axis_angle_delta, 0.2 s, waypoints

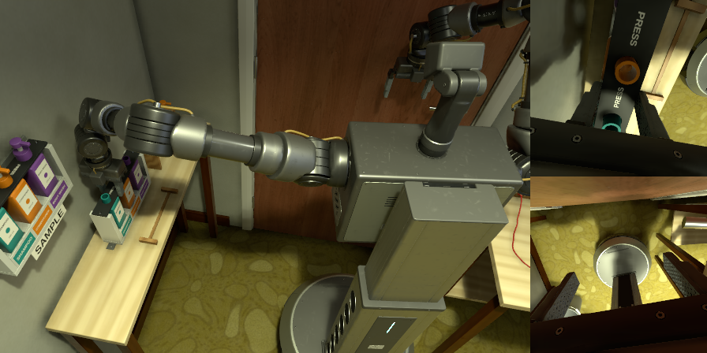R 452 -69 290, 0 0 -100, 0 -100 0, 110. L 127 810 155, 0 0 -100, -15 -99 0, 43. Base. Camera -594 380 1107, 64 -1 -77, 2 -100 3

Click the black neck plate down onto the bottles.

right position: 0.0 -0.1 0.0
left position: 0.0 0.0 0.3; rotation: -0.66 0.74 0.11 0.4; gripper: 5.6
base: 0.0 0.0 0.0
